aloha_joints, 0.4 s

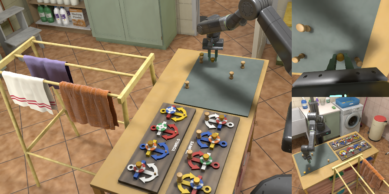R joints 30 64 53 0 63 -131, 607 -385 68, 0 0 -100, 98 19 0, 24. Torso joints 538. Base. Camera 199 1127 1109, 39 -67 -64, -90 -41 -12
[0.515, 1.117, 0.925, 0.000, 1.097, -2.279, 0.22, 0.538, 0.000, 0.000, 0.000]

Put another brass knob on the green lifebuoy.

[0.372, 0.985, 1.081, 0.000, 1.073, -2.405, 0.17, 0.537, 0.000, 0.000, 0.000]
